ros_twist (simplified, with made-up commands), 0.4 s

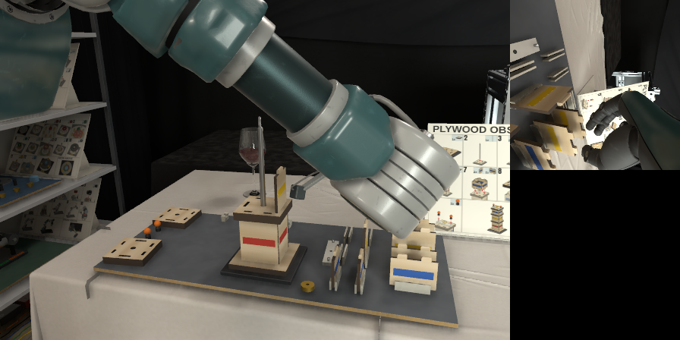R 591 -384 164, 14 -68 -72, 98 19 0, 20, tips 15 29 124, 24 64 126, 7 64 125, -10 40 66, -22 39 59. Base. Camera -257 -406 498, 90 33 -29, 33 -94 -5

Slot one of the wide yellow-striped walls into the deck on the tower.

twist: {linear: {x: 0.052, y: -0.096, z: -0.077}, angular: {x: -0.02, y: 0.01, z: -0.45}}
gripper: {position: 0.020}
thumb: {thumb_x: 0.000, thumb_y: 0.000, thumb_z: 0.000}
index: {index_x: 0.000, index_y: 0.000, index_z: 0.000}
middle: {middle_x: 0.000, middle_y: 0.000, middle_z: 0.000}
ring: {ring_x: 0.000, ring_y: 0.000, ring_z: 0.000}
little: {little_x: 0.000, little_y: 0.000, little_z: 0.000}
cmd_vel: {linear: {x: 0.000, y: 0.000}, angular: {z: 0.000}}
